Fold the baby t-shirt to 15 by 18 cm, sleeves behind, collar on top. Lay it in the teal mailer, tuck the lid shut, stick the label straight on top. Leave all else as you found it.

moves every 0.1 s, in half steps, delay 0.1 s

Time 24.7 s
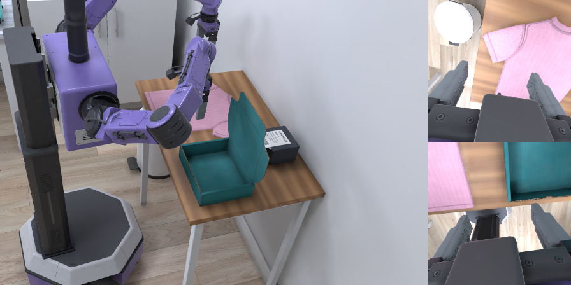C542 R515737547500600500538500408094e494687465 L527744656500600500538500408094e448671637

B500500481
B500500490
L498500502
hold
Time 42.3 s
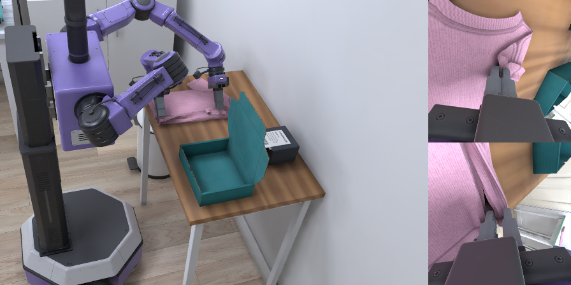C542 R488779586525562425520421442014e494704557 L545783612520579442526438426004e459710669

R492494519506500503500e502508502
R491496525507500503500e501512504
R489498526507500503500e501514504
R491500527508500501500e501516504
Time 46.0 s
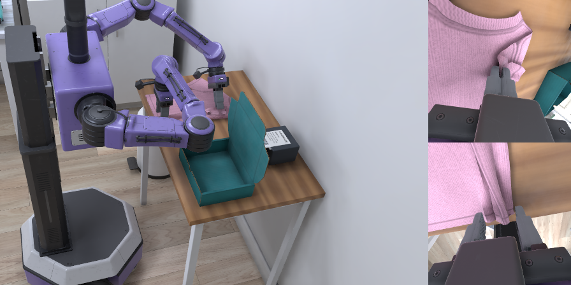C542 R488780586500600498533498406048e520729509 L545783612520579442526438426004e459710669

Re499518496
R500504500
hold
hold
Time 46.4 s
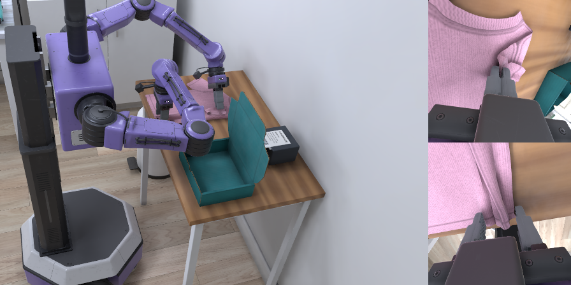C542 R488781586500600500533500406048e520732509 L545783612520579442526438426004e459710669

R500502498500500500497
R501504496
R501506496
R501506496500500500497
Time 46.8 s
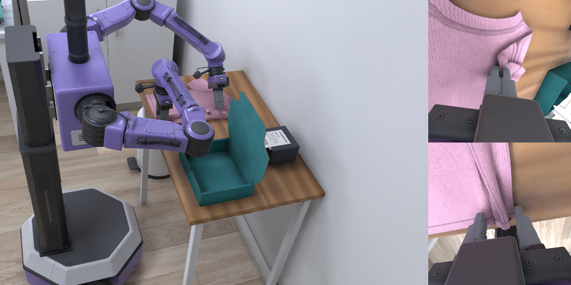C542 R488782586500600500533500406045e520732508 L545783612520579442526438426004e459710669

hold
R500504498500500500497
R500502498
R500500498500500500497
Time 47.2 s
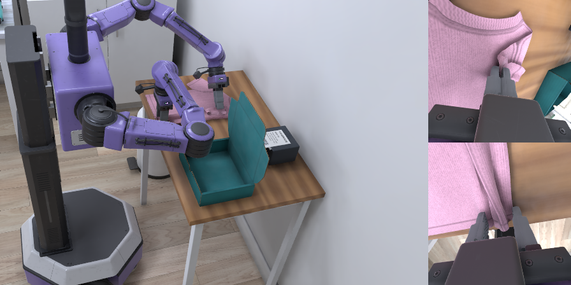C542 R489783586500600500533500406039e520732508 L545783612520579442526438426004e459710669

R500500500
R500500500500500500497
hold
R500500500500500500497
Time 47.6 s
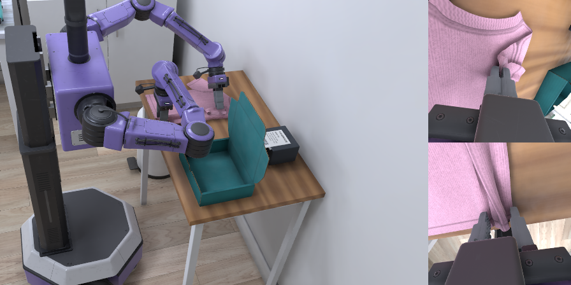C542 R489783586500600500533500406033e520732508 L545783612520579442526438426004e459710669

hold
R500500500500500500497
hold
R500500500500500500497
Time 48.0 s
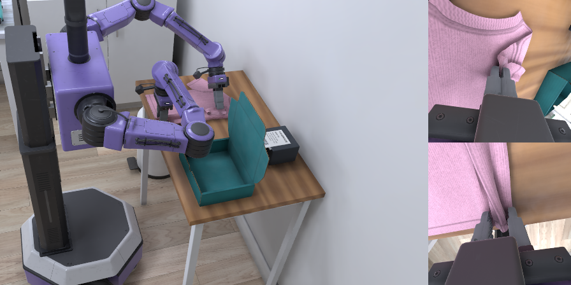C542 R489783586500600500533500406027e520732508 L545783612520579442526438426004e459710669

hold
R500496500500500500497
R500494500
R500494500500500500497
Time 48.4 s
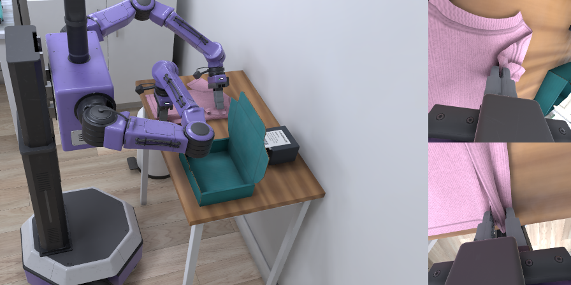C542 R489782586500600500533500406021e520732508 L545783612520579442526438426004e459710669

hold
R500498500500500500497
hold
R500500500500500500497
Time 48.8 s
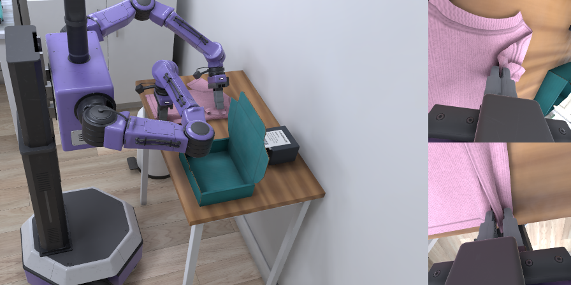C542 R489782586500600500533500406015e520732508 L545783612520579442526438426004e459710669

hold
R500500500500500500497
hold
R500500500500500500497
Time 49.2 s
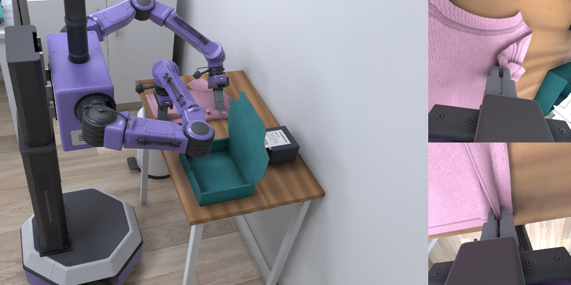C542 R489782586500600500533500406008e520732508 L545783612520579442526438426004e459710669

hold
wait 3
R501492496502500500500 L501496496504500501500
R501486492506500501500 L503490494506500501500
R502478490507500503500 L504486491510500502500
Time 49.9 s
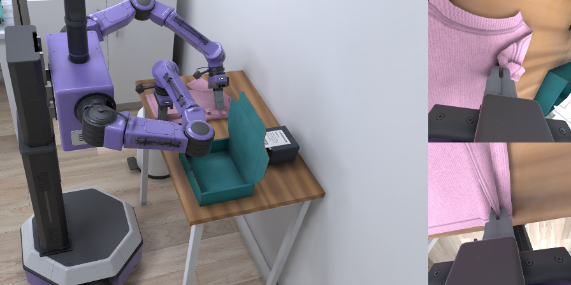C542 R489781585499600501533501406003e520731507 L545782612520579443526439425004e459709668

R505476487509500504500 L504484489511500504500
R505476487509500504500 L505484487513500505500
R505476485509500504500e499506461 L504484489513500505500
R505478483511500504500 L505484485515500505500
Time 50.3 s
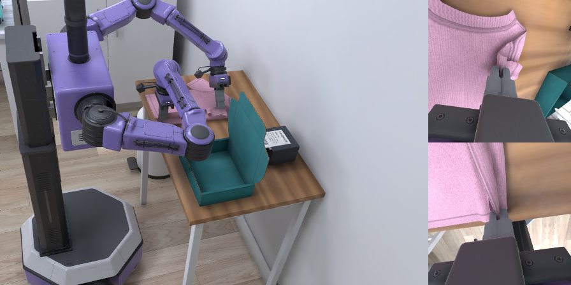C542 R489777583497600506533506406003e520731502 L546780610518583448527445421004e461705664

R506480481511500504500 L505484485515500505500
R506484481513500505500 L505484483515500505500
R506488479513500505500 L505484483515500505500
R508490479513500505500 L505486483515500505500
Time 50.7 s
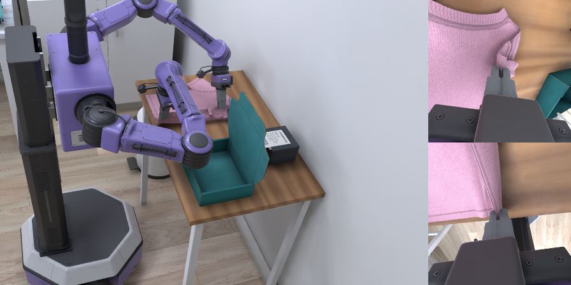C542 R490775580495599513533514407003e519733495 L546778607516588455529452417004e463702659

R508494477513500505500 L505488483515500505500
R508494477513500505500 L505488483515500505500
R508496477513500505500 L505490483515500505500
R508496477513500505500e480526443 L505490483515500505500
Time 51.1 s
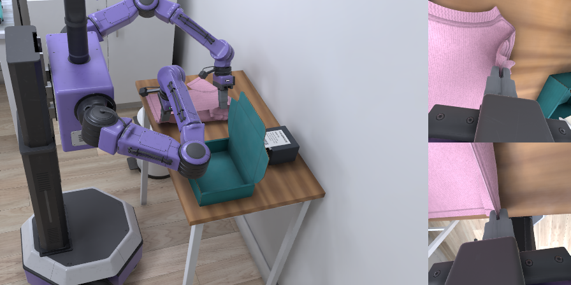C542 R492774577493598520532521408003e517735486 L547776605513592462530460413004e465699653

R508498479513500505500e479524449 L507492483513500505500
R506498479513500505500 L507492485513500505500
R506500481511500504500 L505496487511500504500
R505500487 L502496490
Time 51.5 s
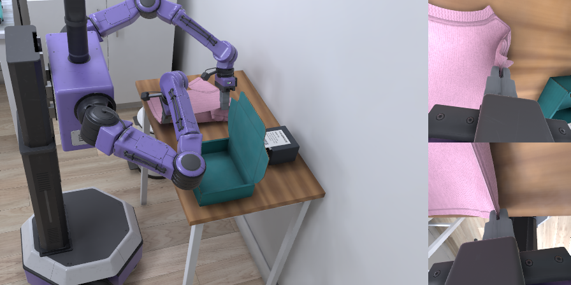C542 R493773574490596527532529410003e513738478 L548775602511594469531467411004e467697647

hold
hold
hold
hold
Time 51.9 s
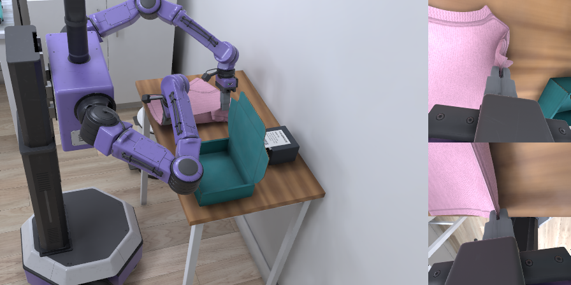C542 R493773573490595528532530410003e512739476 L548774601510595471531469410004e468697646

R501506496 L501498496502500500500
R499510494 L501498492504500501500
R499516494 L504498491506500503500
R499518494 L502498490
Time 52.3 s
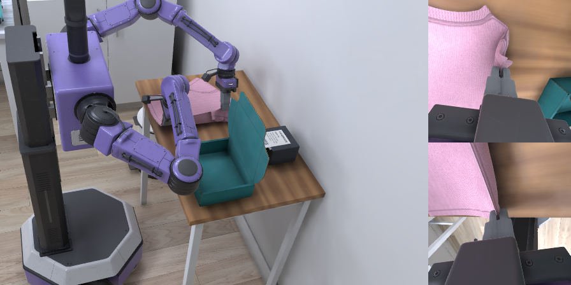C542 R493774572490595528532530410003e512739476 L548774601510595471531470410004e468697645

R499516494 L501498492506500503500
R499514496
R498508498493500497500
R498504502483500495500 L498500500500500500500
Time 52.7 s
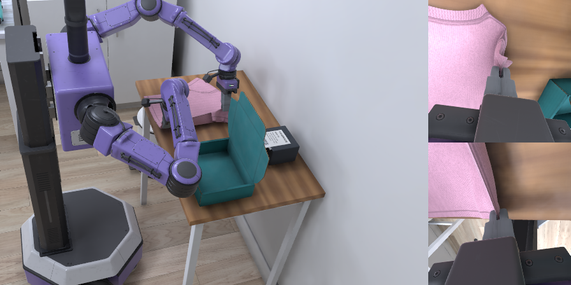C542 R493777571490596528532530410003e511740475 L549774600509596474532473409004e469697643

R495498507471500490500e532476565 L497500504496500497500
R493496513463500489500 L497500507493500497500
R491494517460500486500 L494500509491500496500
R492492519458500484500 L494500511491500496500
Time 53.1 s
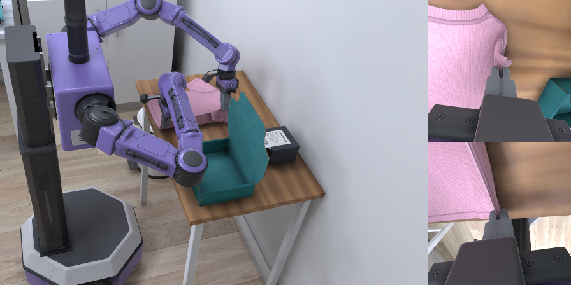C542 R492777573495599511533512406003e517735486 L548774600510595471531470410004e468696645

R490494520458500484500 L491500513491500496500
R492494521456500484500e515428615 L493500515491500496500
R492496519456500484500e502428618 L493502517487500495500
R494498519454500483500e494430615 L492506519485500495500
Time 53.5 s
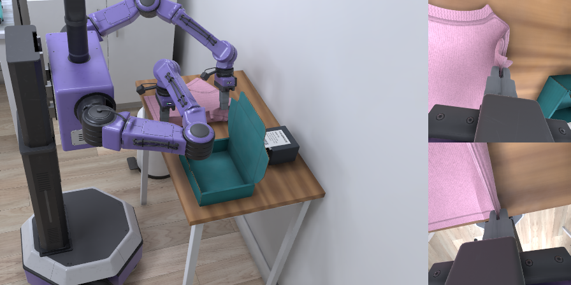C542 R491776576503599488533488406003e520724504 L547774602512593466531464412004e466696649

R494502519454500483500e484432615 L490510520483500495500
R494504521456500484500e476440614 L490512522481500494500
R492508519456500484500 L490516522481500494500
R492508519458500484500 L492516523481500494500
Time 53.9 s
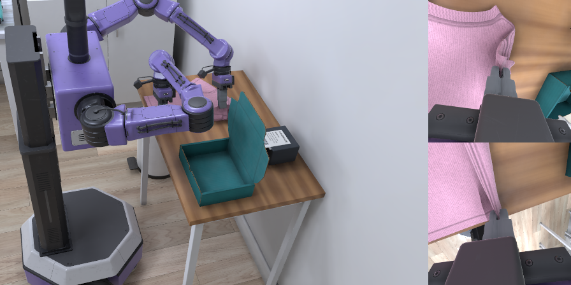C542 R490777579511593465531463412003e517714522 L546776606515589457529455416004e463699657

R493510517460500484500 L492516521483500495500
R493510517462500487500e444450599 L492516519485500495500
R495510515464500487500 L495516517487500493500
R495510513468500488500 L493516515487500495500
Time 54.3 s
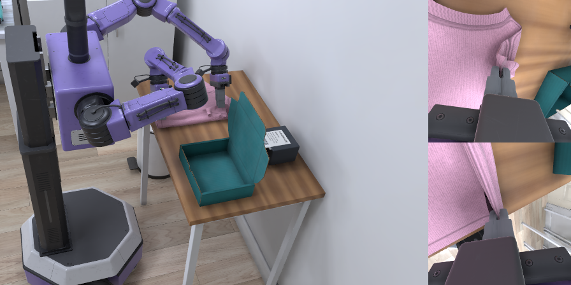C542 R489778582518582445527442423003e509706538 L545779609517585450528447420004e461703663

R495510513470500488500 L495516515487500495500
R496512511472500489500 L495516513487500495500
R496512511471500490500 L495516513489500496500
R498512510475500491500 L496514511491500496500
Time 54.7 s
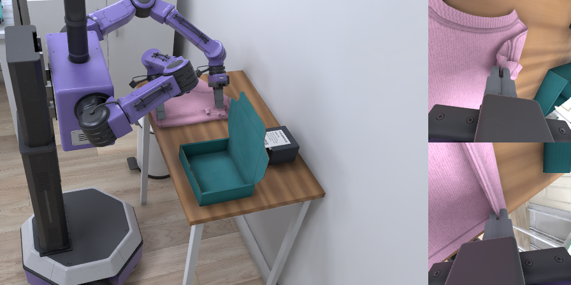C542 R488780583522572434524430432003e503704547 L544781611519581445527441423004e460706666

R497508506483500493500 L496510509
hold
R500502500
hold
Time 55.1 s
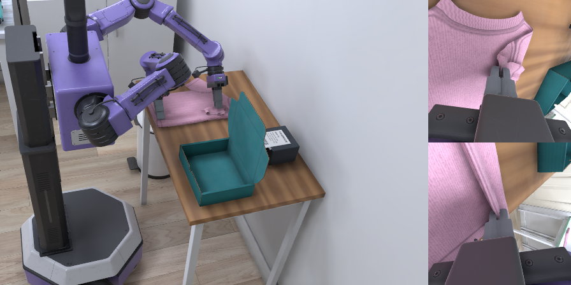C542 R488781584525564428521424439003e496704555 L543782612520579442526439425004e458708669

hold
hold
R500500500500500502510 L500500500500500500511
hold
R500498500
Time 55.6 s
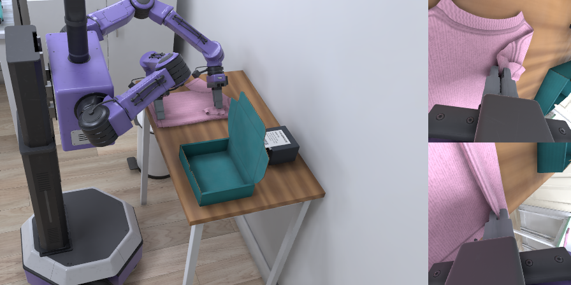C542 R488781584525564428521424439013e496704555 L543782612520579442526439425015e458708669

R500498500498500500500e502504498
hold
R498498500 L500498500
R498498500500500500500 L500496500
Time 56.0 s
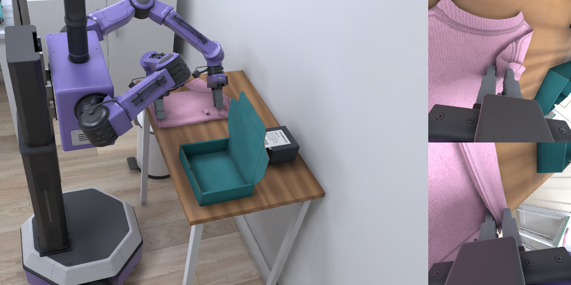C542 R488781584525564427521423440013e497705555 L543782612520579442526439425015e458709669

R498496502 L500494500
R500494502 L498492502
R499492504502500500500 L497490504
R497492507504500501500 L497488507504500501500e495494503
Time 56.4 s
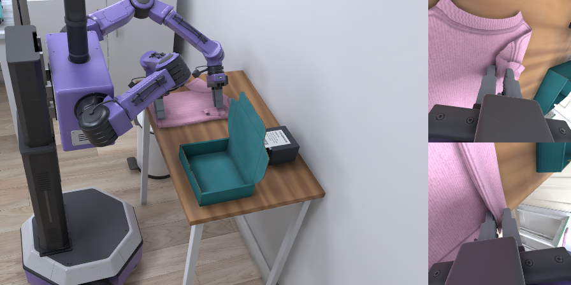C542 R488780585525564427521423440013e496704555 L543782612520579442526439425015e458708669

R495490513506500501500 L496484511506500501500
R492488519508500501500 L495480515507500503500
R491484525507500503500 L492476521507500503500
R489484528507500503500 L491474525507500503500
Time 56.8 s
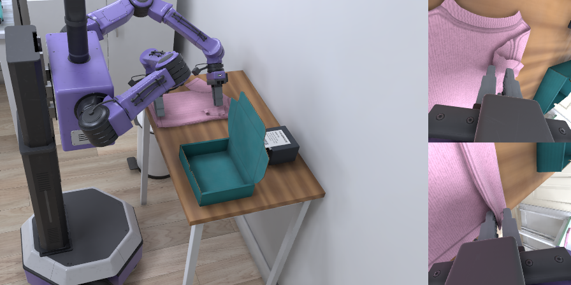C542 R487779587524566429522425437013e496703555 L543779614519581444526441424015e457706669

R489482528511500504500 L491472527509500504500
R491482527517500505500 L491472527515500505500
R491480525525500509500e528502471 L489472526521500508500
R494478521532500512500e540504459 L489472524527500509500
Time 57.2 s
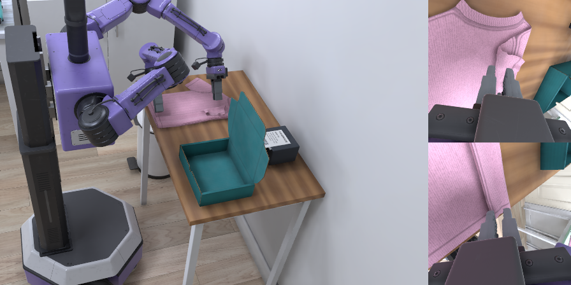C542 R485776591522572434524430432013e496702554 L541775619518584449528446421015e455701669

R494478521536500513500e546508452 L487472526529500510500
R494478521538500513500e547510448 L487472528531500510500
R492478521536500513500e544516449 L485470528531500510500
R492476521536500513500 L485470528530500512500
